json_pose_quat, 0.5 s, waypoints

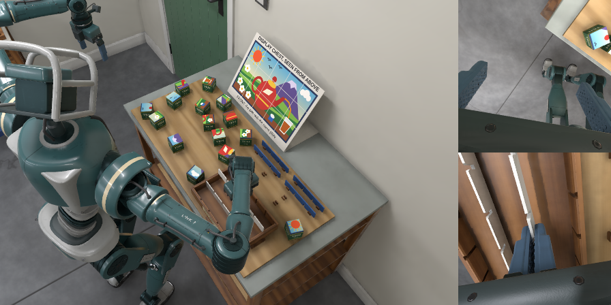R 324 -394 878, 1 3 -100, 94 -35 0, 3. L 414 358 1104, 0 0 -100, 0 -100 0, 110. Base. Camera -205 -731 2011, 48 35 -81, 59 -81 0
{"right": {"position": [0.324, -0.394, 0.878], "rotation": [0.009, -0.822, -0.569, -0.012], "gripper": 0.003}, "left": {"position": [0.414, 0.358, 1.104], "rotation": [0.000, 1.000, 0.000, 0.000], "gripper": 0.110}, "base": [0.000, 0.000, 0.000]}

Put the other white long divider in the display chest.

{"right": {"position": [0.324, -0.393, 0.863], "rotation": [0.001, -0.822, -0.569, -0.002], "gripper": 0.000}}
